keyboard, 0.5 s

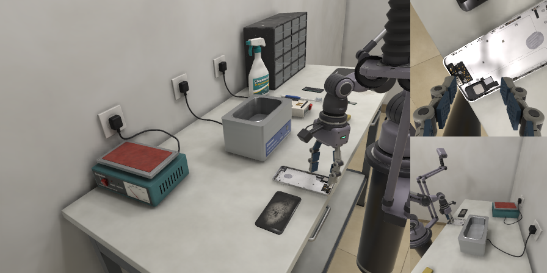R 256 499 643, -10 99 -5, -43 0 90, 56. Camera 536, -6 48 88, 99 13 0

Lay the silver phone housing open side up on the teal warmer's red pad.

> a17 r7 e46 j10 z36
